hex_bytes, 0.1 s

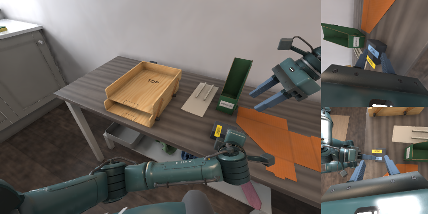R 285 278 340, -52 85 12, 22 -1 98, 55. L 245 438 320, 38 53 76, -24 85 -47, 38. Base. Head 12 42. Camera 499, 0 67 74, 100 0 0

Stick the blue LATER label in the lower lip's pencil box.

8008008008008008008117FC7FF80B800800800A75800800800800800
